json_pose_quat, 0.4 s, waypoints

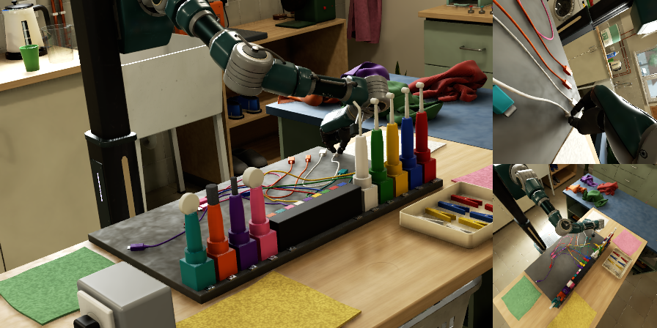R 330 -448 39, 33 29 -90, -50 86 10, 0, tips 15 42 124, 16 58 125, 7 44 66, -10 41 59, -21 41 54. Base. Camera -936 -1890 710, 53 78 -34, 81 -58 -8
{"arm": {"position": [0.330, -0.448, 0.039], "rotation": [0.199, -0.244, 0.944, 0.102], "gripper": 0.000, "thumb": [0.015, 0.042, 0.124], "index": [0.016, 0.058, 0.125], "middle": [0.007, 0.044, 0.066], "ring": [-0.010, 0.041, 0.059], "little": [-0.021, 0.041, 0.054]}, "base": [0.000, 0.000, 0.000]}

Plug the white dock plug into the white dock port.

{"arm": {"position": [0.330, -0.449, 0.031], "rotation": [0.207, -0.255, 0.943, 0.058], "thumb": [0.016, 0.047, 0.122], "index": [0.017, 0.052, 0.124], "little": [-0.021, 0.041, 0.053]}, "base": [0.000, 0.000, -0.001]}
